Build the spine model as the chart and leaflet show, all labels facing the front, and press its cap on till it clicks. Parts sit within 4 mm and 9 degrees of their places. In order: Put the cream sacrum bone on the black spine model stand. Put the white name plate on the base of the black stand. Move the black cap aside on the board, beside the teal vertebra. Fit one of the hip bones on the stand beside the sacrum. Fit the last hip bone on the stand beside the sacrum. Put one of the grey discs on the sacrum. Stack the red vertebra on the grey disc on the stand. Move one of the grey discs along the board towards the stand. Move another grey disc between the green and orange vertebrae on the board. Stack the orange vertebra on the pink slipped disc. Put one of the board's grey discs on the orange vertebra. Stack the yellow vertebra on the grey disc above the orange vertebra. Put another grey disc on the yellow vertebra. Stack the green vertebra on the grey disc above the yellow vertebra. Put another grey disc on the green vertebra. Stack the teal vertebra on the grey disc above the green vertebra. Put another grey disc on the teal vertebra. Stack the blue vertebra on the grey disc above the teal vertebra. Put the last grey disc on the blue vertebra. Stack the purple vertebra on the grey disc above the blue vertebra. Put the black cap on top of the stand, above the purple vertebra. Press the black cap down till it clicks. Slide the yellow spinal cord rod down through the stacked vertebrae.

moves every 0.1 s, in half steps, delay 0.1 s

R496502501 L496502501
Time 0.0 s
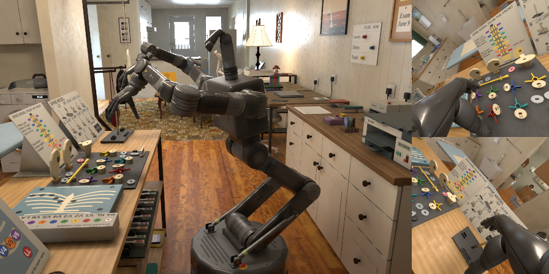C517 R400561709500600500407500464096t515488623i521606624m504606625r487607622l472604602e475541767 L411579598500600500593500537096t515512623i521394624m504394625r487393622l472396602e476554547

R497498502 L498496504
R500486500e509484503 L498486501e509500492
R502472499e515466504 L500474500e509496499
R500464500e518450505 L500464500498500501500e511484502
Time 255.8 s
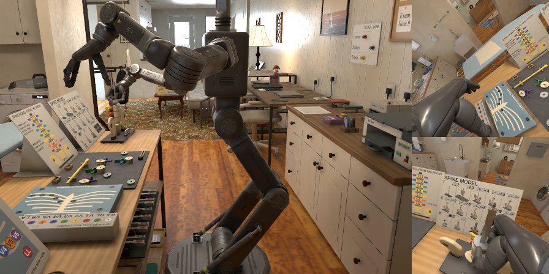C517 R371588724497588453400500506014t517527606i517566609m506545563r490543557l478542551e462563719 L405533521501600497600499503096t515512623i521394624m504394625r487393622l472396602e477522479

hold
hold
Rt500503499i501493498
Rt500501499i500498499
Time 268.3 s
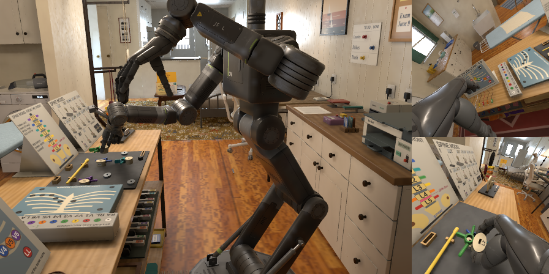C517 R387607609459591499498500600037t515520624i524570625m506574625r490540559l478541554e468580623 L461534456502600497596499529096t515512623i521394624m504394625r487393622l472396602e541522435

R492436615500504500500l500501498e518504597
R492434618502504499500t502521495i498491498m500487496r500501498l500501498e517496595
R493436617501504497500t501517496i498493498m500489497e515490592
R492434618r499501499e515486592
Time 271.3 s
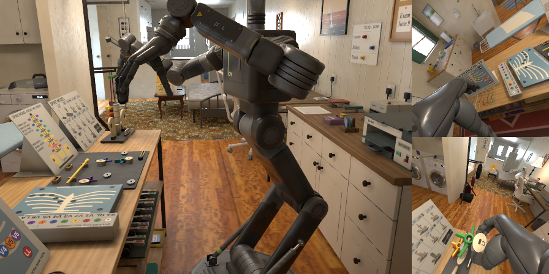C517 R379546719462592503506500600038t515520624i524571625m506574625r490543555l478542551e456539672 L461533456502600497596499529096t515512623i521394624m504394625r487393622l472396602e541522435

R449512535498498501500t502524494i498489497m500487496
R462510526t502526493m500486495
R475506517
R482506510500502500500
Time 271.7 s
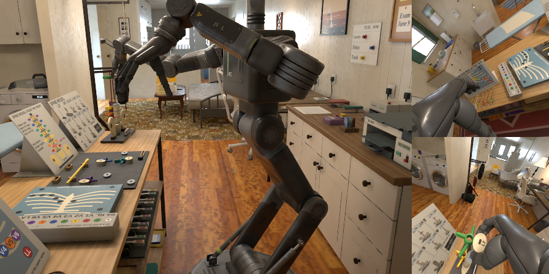C517 R371547725462592501505500600037t516520624i523570625m506573625r490543555l478542551e451531669 L461533456502600497596499529096t515512623i521394624m504394625r487393622l472396602e541522435

R486512505t501518496i499493498m500490497
R486518505
R489526505
R489532505
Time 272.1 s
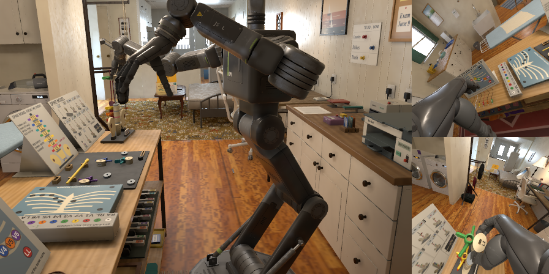C517 R371549725462592502505500600038t516520624i524571625m506574625r490543555l478542551e452532669 L461533456502600497596499529096t515512623i521394624m504394625r487393622l472396602e541522435

R489526505
R489518505
hold
hold
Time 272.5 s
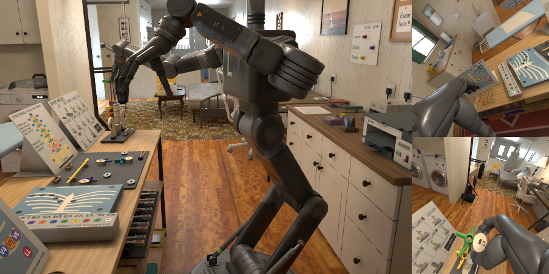C517 R371553725462592502505500600038t516520624i524571625m506574625r490543555l478542551e452534669 L461533456502600497596499529096t515512623i521394624m504394625r487393622l472396602e541522435

hold
R489514505
R489526505
R489552505
R491580504
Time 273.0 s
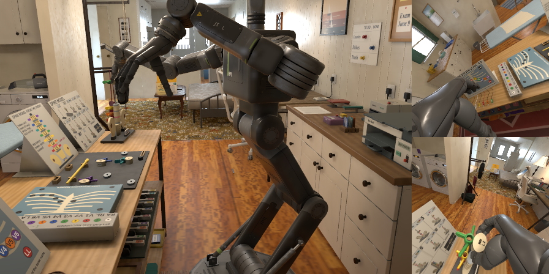C517 R371556725462592502505500600038t516520624i524571625m506574625r490543555l478542551e453536669 L461533456502600497596499529096t515512623i521394624m504394625r487393622l472396602e541522435

R491602504
R489608505t500519496i498491498m500489497
R492592506t500521495i498490498m500487496e544550525
R492568506t501524494i498489498m500486496e541538528
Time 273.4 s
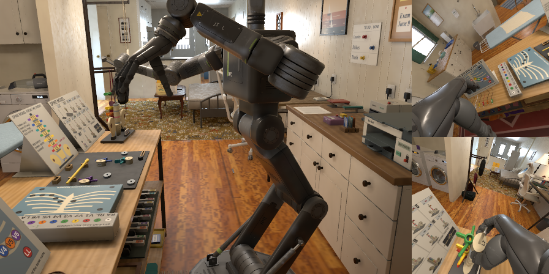C517 R371577725462592502505500600038t516520624i523571625m506574625r490543555l478542551e456544668 L461533457502600497596499529096t515512623i521394624m504394625r487393622l472396602e541522435

R491542504t501525494i498488498
R491526504
hold
hold
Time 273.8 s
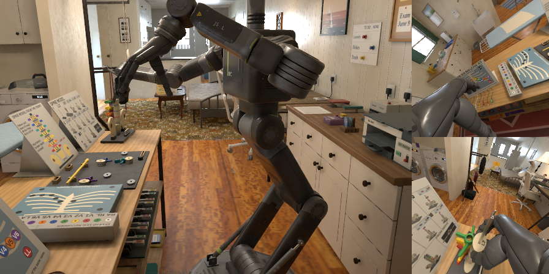C517 R371582725462592502505500600037t516520624i523571626m506574625r490543555l478542551e456545668 L461533456502600497596499529096t515512623i521394624m504394625r487393622l472396602e541522435

Rt500521495m501489497
Rt500518496i499495499m500489496
Rt499503501i499510502m499479485r500499502
Rt499484502i494525501m499468465r500499504l501499502
Rt499475500i494529499m500469455r500498507l501499503
Rt499475498i495524497m501476457r500498508l500498504
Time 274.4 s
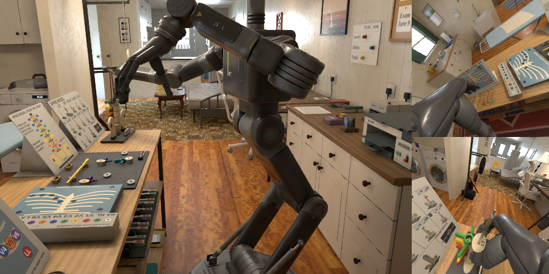C517 R372582726462592502506500600049t516506626i519593627m505547596r490542559l478541553e456545668 L461533457502600497596499529096t515512623i521394624m504394625r487393622l472396602e541522435

R484506499t499482497i496513497m501498481l501498506
Rt500490498m500500493r500499503
Rm500500497r500500502l501500504
Rl500500502
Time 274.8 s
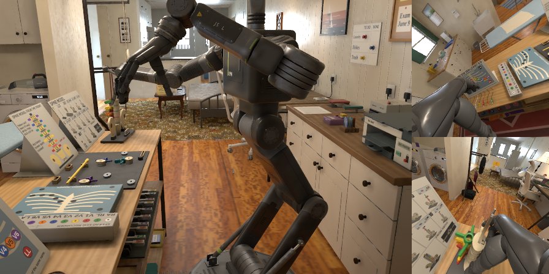C517 R371582725462592502505500600072t515488623i515605624m506544575r490540565l479539559e456545668 L461534456502600497596499529096t515512623i521394624m504394625r487393622l472396602e541522435

hold
hold
hold
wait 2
R491502504
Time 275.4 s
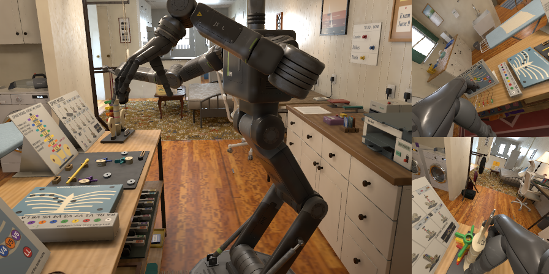C517 R371582725462592502505500600072t515488623i515606623m506544574r490540566l479539560e456545668 L461534456502600497596499529096t515512623i521394624m504394625r487393622l472396602e541522435

R498494504
R522488500
R544490489499498498500t500508502i500491502
R548502457500490500500t500513502i500485502
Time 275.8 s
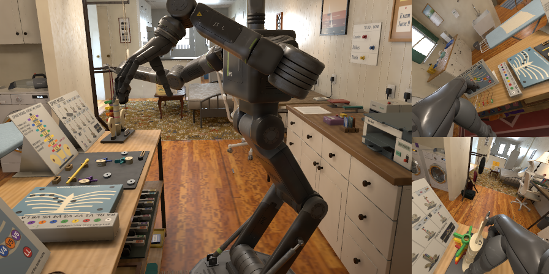C517 R377579724462592502505500600070t516489623i515604624m506544574r490540566l479539560e463551672 L460534456502600497596499529096t515512623i521394624m504394625r487393622l472396602e541522435

R540518424500482500500t500515500i500483496
R526536394498476501500t500512497i500487492
R513544379498472501500t499509492i500489485e584560512
R507548373497470499500t500511484i501490486e578554507
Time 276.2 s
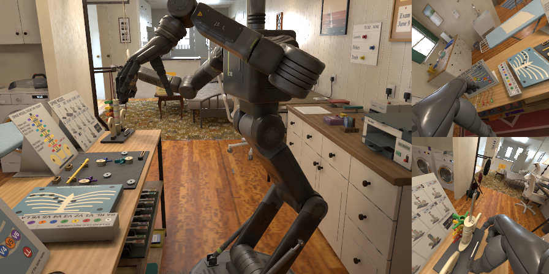C517 R384583703461592496488499599042t516506622i515583617m506544574r490540566l479539560e477564674 L461533456502600497596499529096t515512623i521394624m504394625r487393622l472396602e541522435

R507548373497468499500t500510485i500496492e572548501
R507550373498466501500t500504491i501497496e569546498
R507548376497466502500t500502497i500501500e565540496
R507548373497466502500t500503500i501496498m500500499r500500499l500500499e561536497
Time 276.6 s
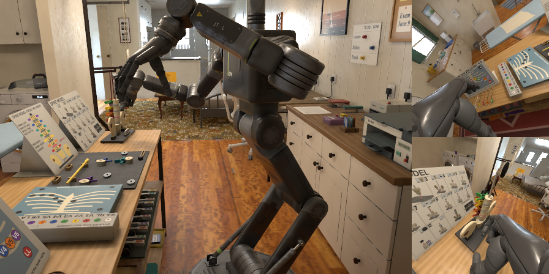C517 R387591679462592488468499595031t516515608i516577608m506544574r490540566l479539560e484573670 L461534456502600497596499529096t515512623i521394624m504394625r487393622l472396602e541522435

R505546375497466502500t500502499i500499500m501500500r501500500l501500500
R507548373497464502500t500503499i500496499r500500499
R507548376497462502500t501508498i501492498m500500497r500500497l500501498
R507546376497464502500t500501499i500499500m499500500r499500500l499500500e543520495
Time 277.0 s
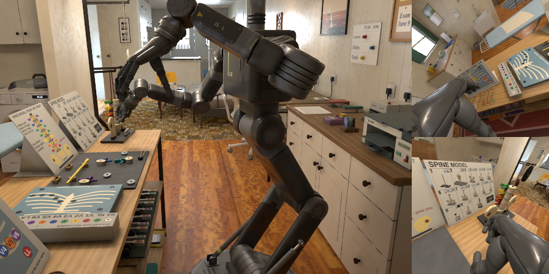C517 R390600652465591477445500583027t516518607i516574607m507544574r490540566l479539559e488579664 L461534456502600497596499529096t515512623i521394624m504394625r487393622l472396602e541522435

R507546376496464501500i499503501r500500501l500500501
R507546376496464501500t500496500m500500502l500500501
R505548375496464501500
R505546377497466502500i500501500
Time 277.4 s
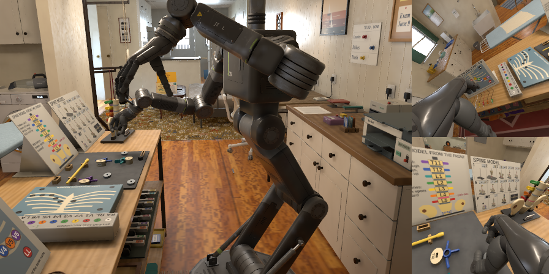C517 R392608624471590467425500566026t516519606i516575608m506544574r490540566l479539559e489584657 L461534456502600497596499529096t515512623i521394624m504394625r487393622l472396602e541522435

R505546375497468502500e519518482
R507546376498470501500e514516478
R504546380497470499500
R504542390497474499500
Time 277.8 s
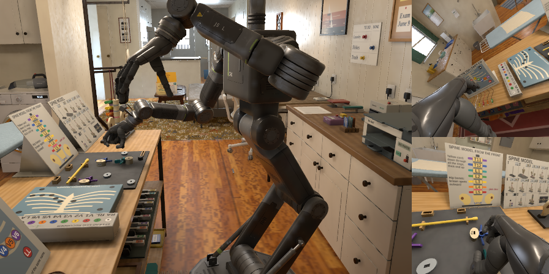C517 R395618594481589459410500544027t516518606i516576608m506544574r490540566l478539559e486587647 L461534456502600497596499529096t515512623i521394624m504394625r487393622l472396602e541522435

R503538406498478501500
R501528431498486501500
R500520454498490501500
R498514477
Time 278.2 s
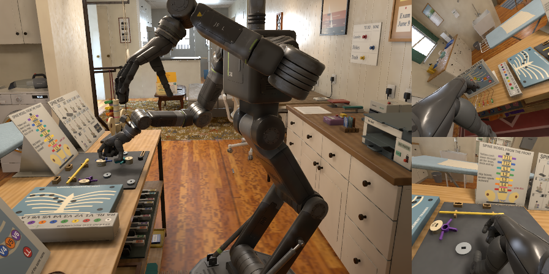C517 R397623578485589456405500532027t516518606i516576608m506544574r490540566l478539559e485588639 L461534456502600497596499529096t515512623i521394624m504394625r487393622l472396602e541522435

R498510490
hold
R494506499
hold
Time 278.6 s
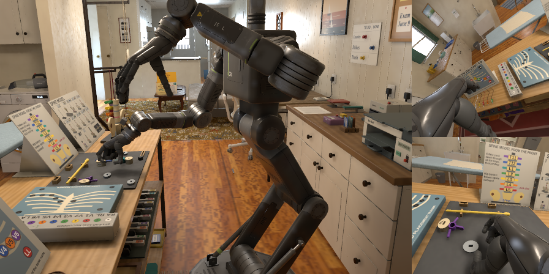C517 R397624576485589456405500532027t516518606i516576608m506544574r490540566l478539559e485589638 L461534456502600497596499529096t515512623i521394624m504394625r487393622l472396602e541522435

hold
R494510499
R493518493
R490534482
R488546472497502499500
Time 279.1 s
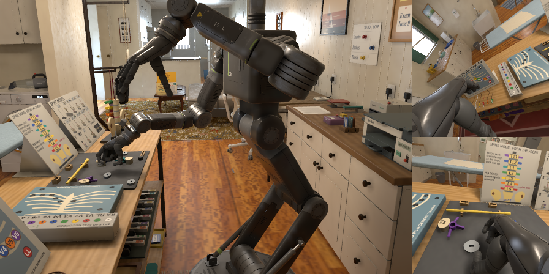C517 R396627575485588456405500532027t516518606i516576608m506544574r490540566l478539559e484589636 L461534456502600497596499529096t515512623i521394624m504394625r487393622l472396602e541522435

R487552475e521510492
R489546481t500502500i500497500e522508500
R493534490t501504500i501495500e526510509
R495520496
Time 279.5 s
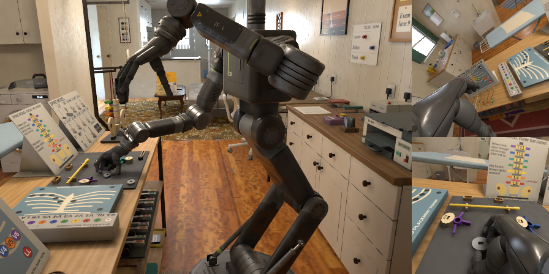C517 R395635570485588455405501532025t516519606i516574608m506544574r490540566l478539559e484589631 L461534456502600497596499529096t515512623i521394624m504394625r487393622l472396602e541522435

R496512501t501504500i501495500
Rt500502500i500495500
Ri500495500
Rt500502500i500495500
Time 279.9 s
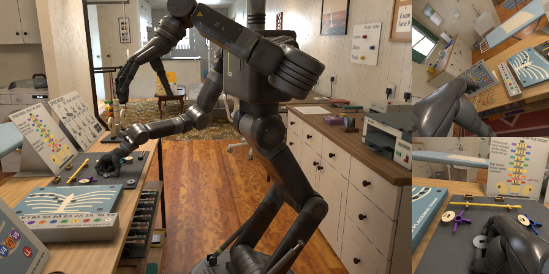C517 R395635570485588455405500533018t517523606i517568608m506544574r490540566l478539559e484589631 L461534456502600497596499529096t515512623i521394624m504394625r487393622l472396602e541522435

Rt500503500i500495500
Rt500501499i500499499
Rt500503499i501497498m500500498r500500498l501500499
Rt500505498i501495497m500500497r500500497l501500497
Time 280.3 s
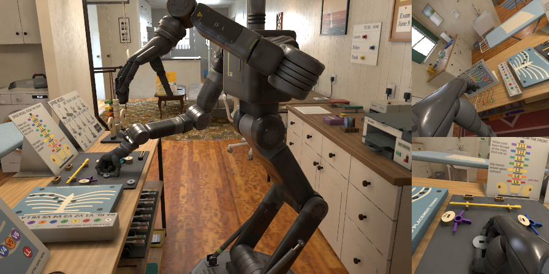C517 R395635570485588455405500533016t517524606i518566607m506544573r490540565l479539559e484589631 L461534456502600497596499529096t515512623i521394624m504394625r487393622l472396602e541522435

R494508502m500500497
R494510502t500506498i501493497m500500497r500500497
Rm500500497r500500497l500500498
Ri501492498m500500497l500500498
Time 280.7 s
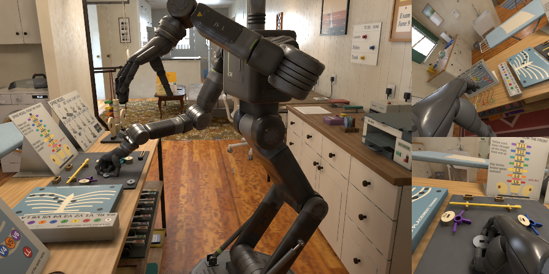C517 R395636570485588455405500533015t518525606i517567607m506544570r490540562l479540556e484589631 L461534456502600497596499529096t515512623i521394624m504394625r487393622l472396602e541522435

Rm500500497r500500497l500501498
hold
R496506501m500500497r500501497l500501498
R496498501
R492482513499498498500m500500497r500501498l500501498
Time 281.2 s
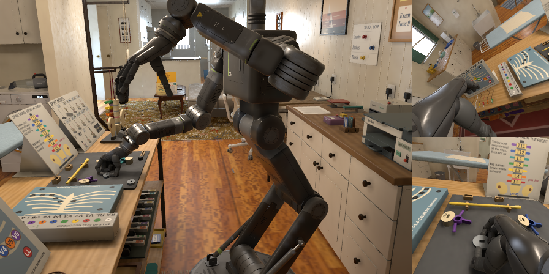C517 R395635571485588455405500533015t518525607i517567608m506544566r490540559l479541553e484589631 L461534456502600497596499529096t515512623i521394624m504394625r487393622l472396602e541522435

R488460535
R485444562500498500500
R481434584500496500500m500501499r499501499l500501499
R476428599e513470613
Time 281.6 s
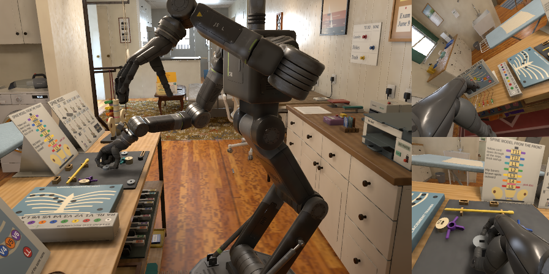C517 R393623583486588455405500531015t518525607i517567608m506544563r490541557l478542552e482587642 L461534456502600497596499529096t515512623i521394624m504394625r487393622l472396602e541522435

R475426605500496500500
R474426603500494500500r500502499
R476428602
R475426605499496498500
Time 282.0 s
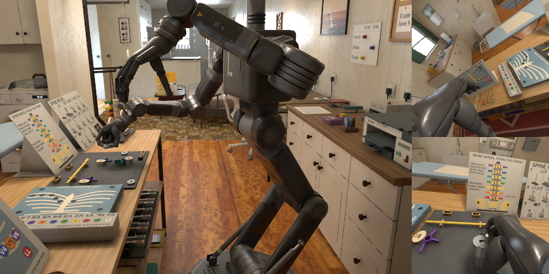C517 R389606605487588454404500528016t518525607i517567608m506545563r490543556l478542551e480577660 L461534456502600497596499529096t515512623i521394624m504394625r487393622l472396602e541522435

R475428608499496498500
R473428609500496500500
R473428609500496500500
R472428607499496498500
